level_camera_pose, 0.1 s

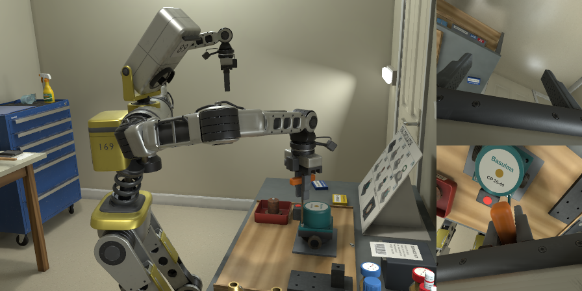R 217 440 1108, 0 100 0, 43 0 -90, 17. L 28 211 1773, 0 100 0, 0 0 100, 110. Base. Camera 615, -1 25 97, 100 4 0
R554610527500600500543500410017 L507553693500600500500500600110 B500500500

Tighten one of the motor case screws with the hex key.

R554610527500600500579500438000
